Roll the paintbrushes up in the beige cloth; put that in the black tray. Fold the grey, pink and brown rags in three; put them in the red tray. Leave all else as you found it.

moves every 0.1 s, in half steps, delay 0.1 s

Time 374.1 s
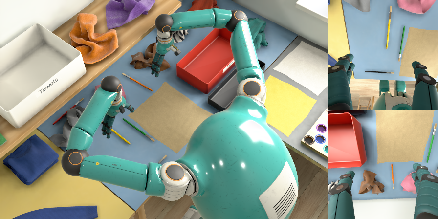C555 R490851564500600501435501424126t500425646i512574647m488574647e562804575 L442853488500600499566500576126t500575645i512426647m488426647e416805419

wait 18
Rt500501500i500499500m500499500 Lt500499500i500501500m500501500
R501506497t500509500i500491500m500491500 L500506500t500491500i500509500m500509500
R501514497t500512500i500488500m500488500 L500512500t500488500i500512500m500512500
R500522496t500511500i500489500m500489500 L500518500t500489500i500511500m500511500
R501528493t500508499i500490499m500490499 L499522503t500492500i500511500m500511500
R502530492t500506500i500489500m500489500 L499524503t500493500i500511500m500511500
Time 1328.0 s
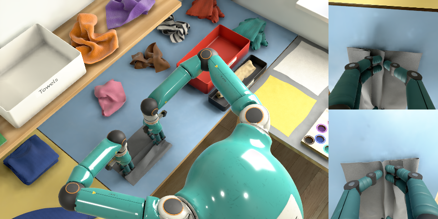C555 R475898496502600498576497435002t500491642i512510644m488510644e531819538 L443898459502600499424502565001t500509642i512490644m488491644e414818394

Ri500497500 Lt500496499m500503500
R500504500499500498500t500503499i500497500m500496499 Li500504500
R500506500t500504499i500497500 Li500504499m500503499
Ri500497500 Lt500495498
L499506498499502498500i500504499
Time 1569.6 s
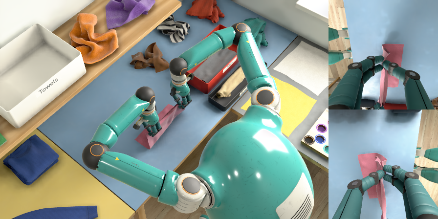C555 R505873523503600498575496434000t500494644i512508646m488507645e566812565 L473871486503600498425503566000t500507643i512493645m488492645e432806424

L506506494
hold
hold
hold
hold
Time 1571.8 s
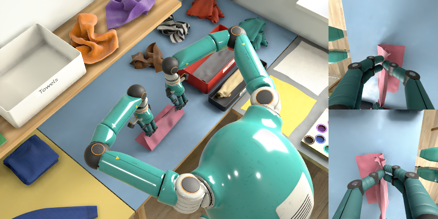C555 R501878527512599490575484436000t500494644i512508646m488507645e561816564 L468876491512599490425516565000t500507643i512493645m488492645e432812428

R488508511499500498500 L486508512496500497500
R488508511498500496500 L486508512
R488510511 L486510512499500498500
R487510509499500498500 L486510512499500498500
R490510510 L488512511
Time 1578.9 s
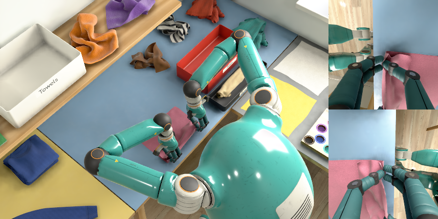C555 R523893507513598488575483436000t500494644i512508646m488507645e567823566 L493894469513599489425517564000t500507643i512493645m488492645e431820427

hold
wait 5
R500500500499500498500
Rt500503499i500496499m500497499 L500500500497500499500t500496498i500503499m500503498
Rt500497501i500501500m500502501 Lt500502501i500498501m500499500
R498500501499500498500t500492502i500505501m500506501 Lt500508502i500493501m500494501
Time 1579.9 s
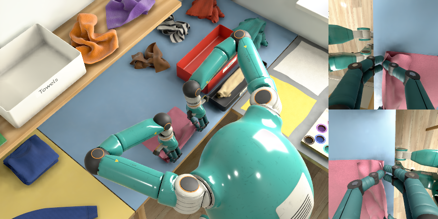C555 R523893507514598488575482436000t500493644i512508646m488507646e567823566 L493894469514598488426518564000t500508644i512493645m488492645e431820427

Rt500489502i500508501m500509501 L498498501499500498500t500510502i500491501m500492501
R498498501499502498500t500493501i500505501m500505501 Lt500507501i500494501m500494501
Rt500493500i500506500m500507500 L498498501499500498500t500506501i500494501m500493501
R500498500499500498500t500497500m500504500 L500500500497500499500t500504500i500495500
R500500500t500494500i500506500m500506500 L500500500497500499500t500505500i500494500m500494500
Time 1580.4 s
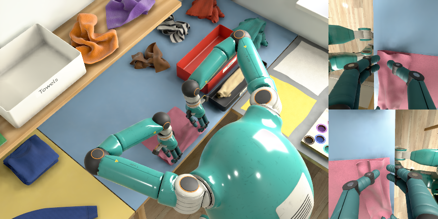C555 R523893507515598487574480436018t500482645i512517647m488517646e567823566 L493893469515598487426520564018t500519646i512483647m488483647e431820427

R498500501499500498500t500496500 L500500500499500498500
L498498501
hold
hold
hold
R496500502494500494500 L496500505494500494500
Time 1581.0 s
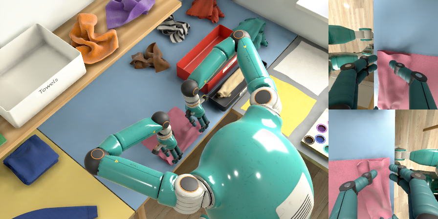C555 R523893507516598487574479436026t500478645i512521647m488521647e567823566 L493893469516598486426521564026t500522646i512479647m488479646e431820427

R493498504489500488500 L490500508489500488500e500502500
R492498507488500486500 L490500510488500486500
R494500506489500488500e492502498 L490500510489500488500
R496504502492500490500e493498499 L494504506492502490500
R498508501495500496500 L496510502496500493500
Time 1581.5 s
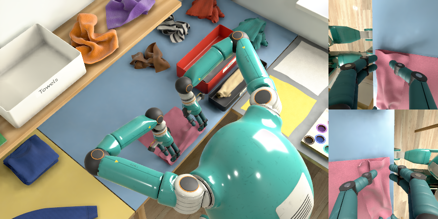C555 R522892508526594478571466438026t500478645i512521647m488521647e565824565 L491893471525594478429534562026t500522646i512479647m488479646e431822427

R504512498 L502512499498500496500
R507510496499500498500 L505510497
R510508492 L510506492
R512502489 L510504490
R514500488 L512502489
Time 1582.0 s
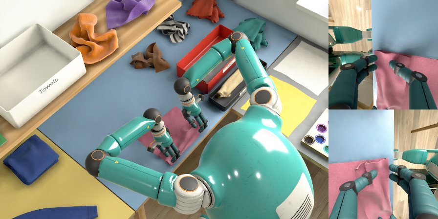C555 R523895507528593476570464439026t500478645i512521647m488521647e565825565 L492895470527593476430536561026t500522646i512479647m488479646e431824427

R514500488 L512500489
R514500488 L512500489
R514500488 L512500489
R514500488 L512500489
R514500488 L514500488
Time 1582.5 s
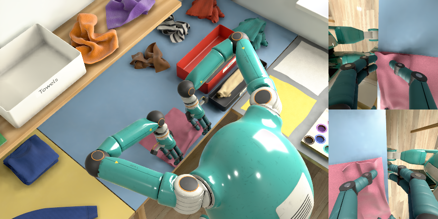C555 R527895504527593476570464439026t500478645i512521647m488521647e566826566 L496895467527593476430536561026t500522645i512479647m488479646e431824427

R515500490 L514502488
R515500490 L512502489
R512500489 L512500489
R514500488 L514500488
R514500488 L514500488
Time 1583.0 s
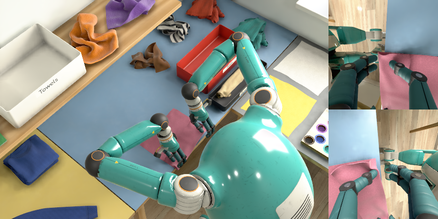C555 R531895501527593476570464439026t500478645i512521647m488521647e566826566 L499895464527593476430536561026t500522645i512479647m488479646e431824427

R512500489 L513500491
R508500493 L508502493
Lt500501500
L500500500
hold
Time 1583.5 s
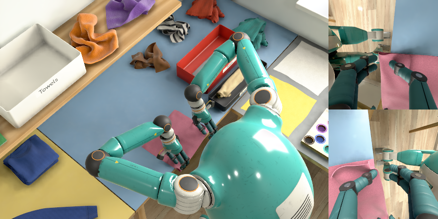C555 R533895499527593476570464439026t500478645i512521647m488521647e567826566 L501895462527593476430536561026t500522645i512479647m488479646e431824427

hold
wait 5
R498492501501500502500m500501500 L498492501501500502500t500501501
R496482502502500504500t500499500i500501500 L496484502502500504500t500502501i500499500m500499500
R492472507505500504500m500501500 L492476507505500504500t500501500
R488470511507500508500t500498500i500502500m500502500 L488472511506500506500t500501500i500498500m500498500
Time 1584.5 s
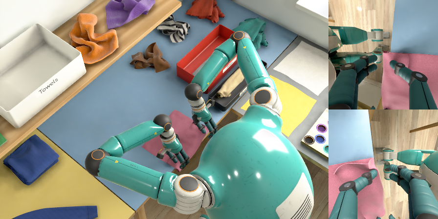C555 R532890500525595479571467438027t500477645i512522647m488522647e567824566 L500891463525595479429533562028t500523646i512478647m488478646e431822427

R481472515508500510500m500501500 L484472516507500508500m500499500
R477476520508500510500t500498500i500502500m500502500 L478478519508500510500t500501500m500499500
R472482524510500510500m500501500 L475482521508498511500i500499500m500499500
R470486525510500510500m500501500 L474484523508500511500t500501500i500499500
R469488526510500510500 L474488523511500512500m500499500
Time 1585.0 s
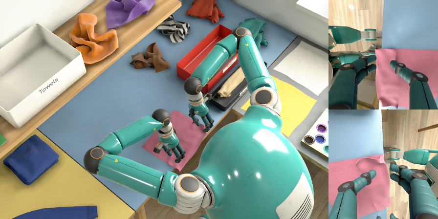C555 R525885505516598486574478436031t500475645i512524647m488523647e568819566 L494886468516597485426522564030t500524646i512477647m488477647e431816426

R469490526508500511500 L474492523510500510500e500480496
R469496526508500511500 L475494521510500510500
R469500526510500510500e497488499 L476496522508500511500
R469502526510500510500 L473500522508500510500
R469502526508500510500 L475500521508500510500
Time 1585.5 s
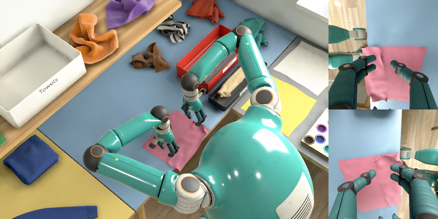C555 R517884513506600494575491435031t500475645i512524647m488524647e567816565 L487885474507600494425509565031t500525646i512476647m488476647e432812426

R476504522506500506500 L480500518507500508500
R484502516506500506500 L487500514506500506500
R490500508 L492500507
R496500502
R500500500
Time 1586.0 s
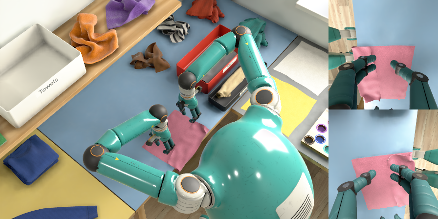C555 R512885516502600498576497435031t500475645i512524647m488524647e567817565 L483885477503600497424504565031t500525646i512476647m488476647e432812426

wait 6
R500506500 L500506500
R501512502500498500500m500501500 L497512499500498500500
R503520501500496500500 L496518497501496502500
R503524501501494502500 L495522496501494502500
R503526501501494502500 L495524496503494501500
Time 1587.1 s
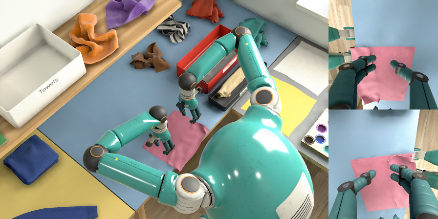C555 R513888516502600498577497436032t500475645i512524647m488524647e567819566 L483888477502600498423503564031t500525646i512476647m488476647e431814426

R501526502501494502500 L496526497503494501500
R500526500 L497526499
R501524502500498500500 L499524498500498500500
R503518501 L499520498
R500512500 L500514500
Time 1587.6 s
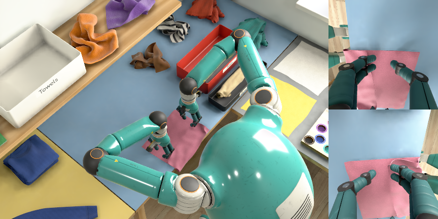C555 R513894517502600499579498439032t500475645i512524647m488525647e567823566 L482895476502600499421502561031t500525646i512476647m488476647e431818425

L500508500
R500502500
hold
hold
L500502500
R500502500
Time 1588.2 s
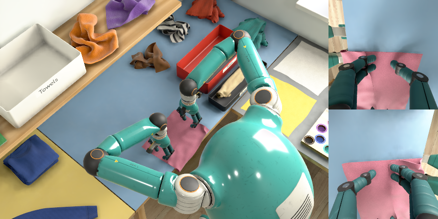C555 R513896517502600499579498439032t500475645i512524647m488525647e567823566 L482896476502600499421502561031t500525646i512476647m488476647e431819425

R500506500 L498504501
R500508500 L498506501
R498508501 L500508500
R498508501 L500508500
R500500500 L500500500t500501500
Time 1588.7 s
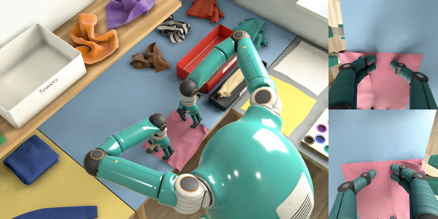C555 R513897517502600499579498439032t500475645i512524647m488525647e567824566 L482897476501600499421502561031t500525646i512476647m488476647e431820425

hold
Ri500501500
hold
Lt500501500
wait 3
R500502500 L500502500
L500504500
hold
L500504500t500501500
Li500499500
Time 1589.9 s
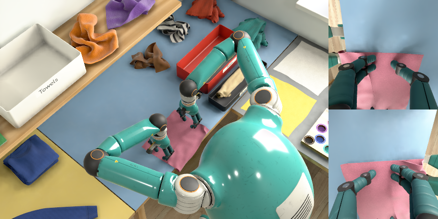C555 R513897517502600499579498439032t500475645i512524646m488524647e567824566 L482898476501600499421502561032t500525645i512476646m488476647e431820425

R500502500
Rm500499500
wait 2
Rt500497500i500504500m500502500
R502502499i500505500m500503500
R504502498t500495500i500507500m500506499
R504502495i500507500 Li500499501
R504502495t500495500i500508500m500508500
R504500498t500495500i500507500m500504500 Lt500502501
R504500498t500493500i500508501m500504501
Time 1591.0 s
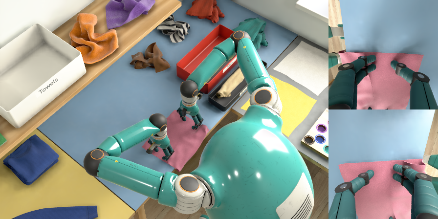C555 R514897516502600499579498439045t500469645i512532646m488531646e567824566 L482898476502600499421502561032t500525645i512476647m488476647e431820425

R505502497t500494500
R505502497t500492500i500507500m500504500
R504502498i500506500m500503500
R504502498t500492500i500507500m500506500
R504500498m500506500
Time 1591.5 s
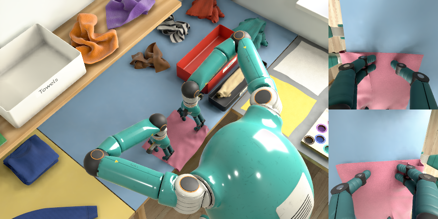C555 R516897515502600499579498439060t500461645i512540646m488536646e567824566 L482898476501600499421502561032t500525645i512476647m488476647e431820425

R504502498t500491500i500506500m500508500
R504502498m500505500
Ri500503500m500502500 Li500498500
R502502499t500501500i500499500m500498500
Rt500508500i500494500m500494500
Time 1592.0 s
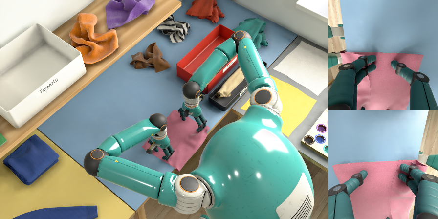C555 R516897514502600499579498439071t500455645i512545646m488542646e568825566 L482898476501600499421502561032t500525645i512476647m488476647e431820425

Rt500513500i500491500m500491500
Rt500513499i500490500m500491499
hold
Ri500494500m500495500 Li500498501
Rt500502500i500495500m500496500 Lt500502501
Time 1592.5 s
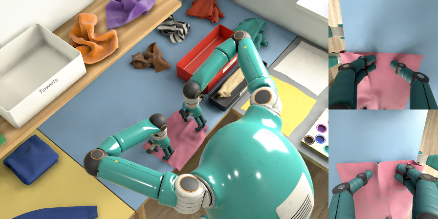C555 R517897514502600499579498439048t500469644i512536646m488532646e568825566 L482898476501600499421502561032t500525645i512476646m488476647e431820425

Rt500500501
Rm500499500
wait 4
R498498501
R498494501t500498500i500499500m500501500
R498492501t500497500i500501500m500503500
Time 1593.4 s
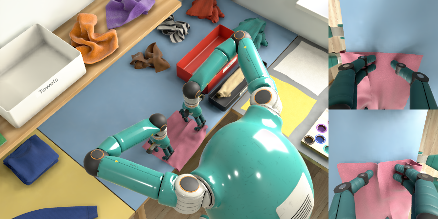C555 R516897514502600499579498439045t500469645i512533646m488530646e568824566 L482897476501600499421502561032t500525646i512476647m488476647e431820425

R500490500t500498500i500499500
R498492501
R495496503t500502501i500496501m500498501
R493498504t500503500i500499500m500498500 Lt500503500
R493498504500502500500i500497500m500498500
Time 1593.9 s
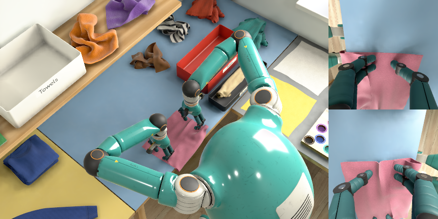C555 R516895515502600499579498439045t500468646i512531647m488531646e568823566 L482897476501600499421502561032t500525646i512476647m488476647e431820425

R492496507m500499500
R492496507t500505499i500495499m500496500
R493498504500502500500t500504500i500495500 Lt500502501
R495498503t500504500i500495500m500496500
R495500503t500503501m500496501
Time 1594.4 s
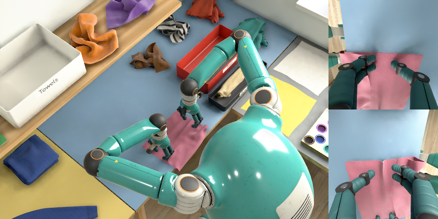C555 R514894516502600499578498438035t500473645i512525646m488527646e567823566 L482898476502600499421502561032t500526645i512476647m488476647e431820425

R496504505t500502500m500498500
R496508502t500501500m500498500
R498508501t500503499i500497499m500498499
Rt500500501i500500501m500499500
Li500498500
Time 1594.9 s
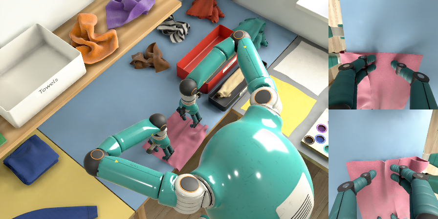C555 R513895517502600499578498438031t500476646i512523647m488524646e567824566 L482898476501600499421502561032t500526645i512476647m488476647e431820425

Rt500499501i500501501
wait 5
Li500499501
hold
R500502500
R500504500
R500508500
R500510500
R500510500
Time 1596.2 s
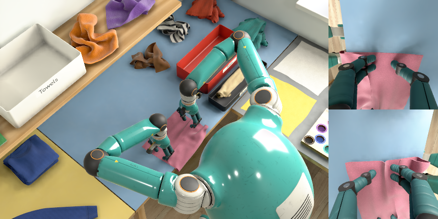C555 R513896516502600499578498438031t500475646i512524647m488524646e567825566 L482897476501600499421502561032t500526646i512476647m488476647e431820425

R500508500
R500500500 L500500500
Rt500499500i500500499
Lt500501500i500499500
Lt500499500
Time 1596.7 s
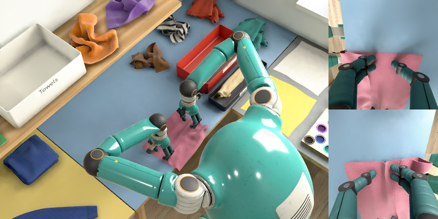C555 R513897517502600499578498438031t500475646i512524646m488524646e567825566 L482897476502600499421502561033t500526646i512475647m488476647e431820425

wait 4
R502502499 L500504500
R502504499 L500506500
R500504500 L500506500
L500508500t500499499
R500506500
L500506500i500501500
hold
Lm500499500
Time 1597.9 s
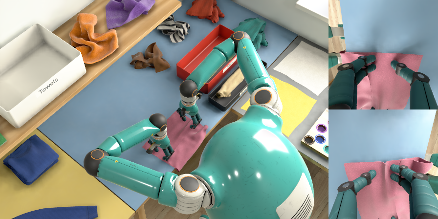C555 R513897517501600499578499438031t500476645i512524646m488524646e567825566 L482898476502600499421502561032t500525645i512476646m488476646e431820425

Li500500501
hold
Lt500501501i500499501
Rt500504499i500497499m500497499 Lt500496500i500502500m500503500
Rt500508498i500494499m500494499 Lt500492498i500506499m500506499
Rt500511497i500493498m500492498 Lt500489497i500508498m500509498
Ri500494499 Lt500490497i500509498m500508498
Rt500507498i500494499m500494499 L498504501500500500500t500493498i500507499m500506499
R500504500 L500504500t500495499i500506500m500505499
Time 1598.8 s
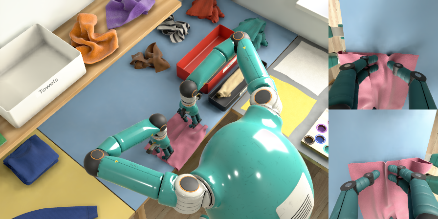C555 R513898516502600499578498438014t500486642i512517645m488516645e567825566 L482898476502600499421502561014t500515643i512482644m488484645e431820426

Rt500504500i500496500m500496500 L500506500
Rt500503500i500496500m500497500 Lt500497500i500504500m500504500
R498504501m500497500 Lm500502500
R498506501499500498500t500502500i500497500m500497500 Lt500498500i500503500m500502500
Rm500498500 L498506501499500498500m500502500
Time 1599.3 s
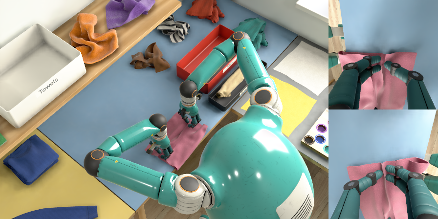C555 R513898516502600498578497438004t500491642i512512644m488511644e566826566 L482898476502600499421502561005t500511642i512487644m488489644e431820426

R499504503t500493503i500505502m500505502 Lt500498500i500503500
Rt500497502i500502502m500502502 Lm500502500
Rt500501500i500499500m500499500 Lt500497499i500503500m500503499
Rt500506498i500496499m500496499 Lt500496499i500504500m500503499
Ri500496499m500495499
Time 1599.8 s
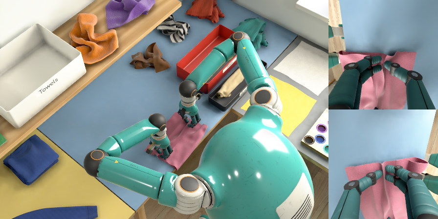C555 R513898516502600498578497438004t500490643i512512645m488511645e566826566 L482898476503600498421503561003t500510642i512489644m488491644e431820425

Lt500496499m500503500
Rt500504499i500496500 Lt500496499i500503500
R499506503499502498500 Li500503500m500503500
Rt500505498m500496499 L500506500499500498500t500495498m500504499
R499504503500500500500i500496499 Li500504499
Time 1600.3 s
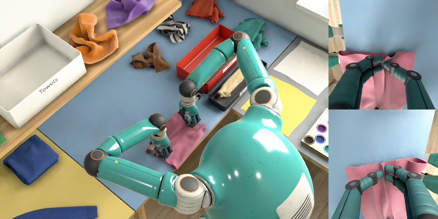C555 R513898516503600497578496437001t500492643i512510645m488509645e566826566 L482898476503600498421503561000t500508643i512491644m488492644e431820425

hold
hold
R498506501500500500500i500496499
hold
hold
R499504503t500505498
hold
Rm500495499
Rt500505498
hold
Rt500506498i500497499
hold
hold
Ri500496499
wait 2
R500496500m500494498 L498498501
R500488500 L498488501
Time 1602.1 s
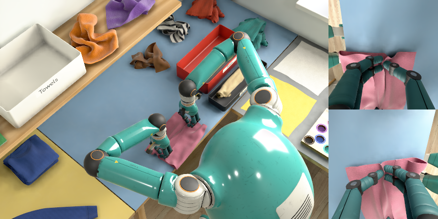C555 R513898516503600497578496437000t500492643i512509645m488509645e567825566 L482898476503600498421504561000t500508643i512492644m488493644e431820425

R498474501500498500500t500507497 L497474504498502501500
R498464501 L497464504
R497460504501500502500i500495498 L494460506500502500500
R496460505500502500500 L490460508500504500500
R494460506500504500500 L490462508
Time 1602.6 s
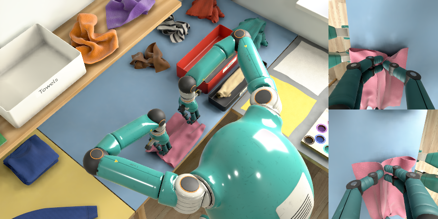C555 R513890517502600497578496438000t500492643i512509645m488508645e567821566 L481890478503600498422504562000t500508642i512492644m488493644e431815425

R494462506 L490462508500502500500
R494462506500502500500 L489462508500502500500
R490462508 L487462509500502500500
R490464510502502499500 L488464511500502500500
R488464511 L486464512
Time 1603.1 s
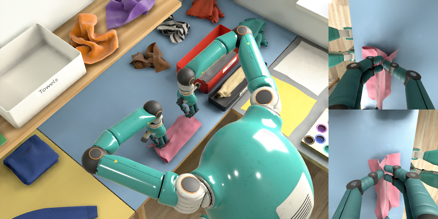C555 R511879519502600497577496436000t500493643i512509645m488508645e567816565 L478880480503600498423504564000t500508642i512492644m488493644e431810423

R488464511500502500500 L486464512
R486464512e498476496 L486464512498502501500e504478498
R488464511 L486464512e505478502
R488464511 L486464512e504480498
R486464512 L486464512e504482500
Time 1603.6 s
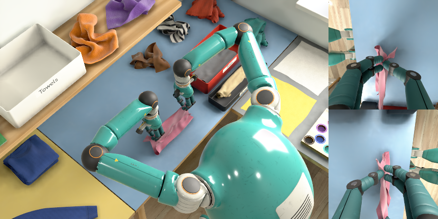C555 R507869522502600498576497435000t500493643i512509645m488508645e567810565 L474870483502600497424504565000t500508642i512492644m488493644e432805423

R486464512499502498500 L486466512e504482498
R486466512 L484466513500502500500
R484468513 L483466514
R483468514 L483466514
R482468517 L481468515
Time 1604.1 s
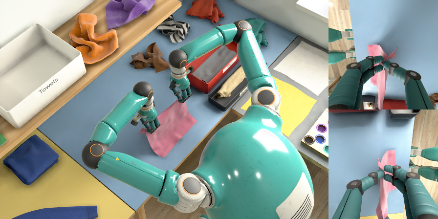C555 R503860525503600497575496434000t500493643i512509645m488508645e565807564 L470860487503600497425504566000t500508642i512492644m488493644e433801423

R482468517 L482470517
R482468517 L482470517
R482468517 L480468518
R480470518 L479468516
R480470518 L481470515
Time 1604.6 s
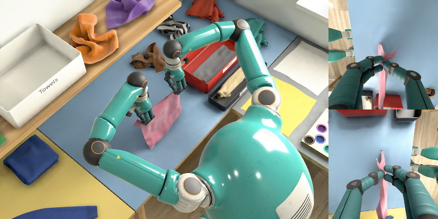C555 R498851530503600497575496434000t500493643i512509645m488508645e562804562 L465852492503600497425504566000t500508642i512492644m488493644e435798425

R482468517 L481470515
R482468517 L480468518
R481470515 L482470517500500500500
R484476513 L484476513
R490482510 L489482508
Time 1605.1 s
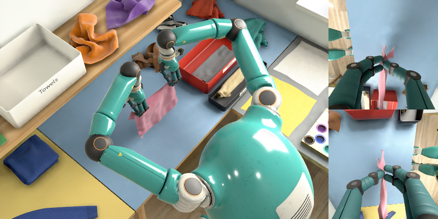C555 R493843534503600497575496434000t500493643i512509645m488508645e558801560 L460844496503600497425504566000t500508642i512492644m488493644e437795428

R494490506501500502500 L494490506
hold
hold
hold
hold
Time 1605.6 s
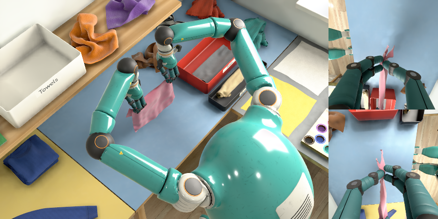C555 R492841535503600498575496434000t500493643i512509645m488508645e558801560 L459842497503600497425504566000t500508642i512492644m488493644e437795428

hold
hold
hold
hold
hold
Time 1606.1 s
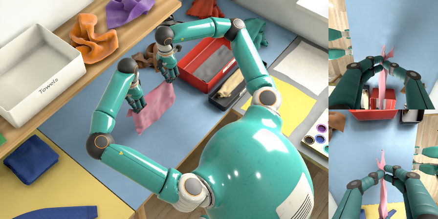C555 R492841535503600498575496434000t500493643i512509645m488508645e558801560 L459842497503600497425504566000t500508642i512492644m488493644e437795428

hold
hold
hold
hold
hold
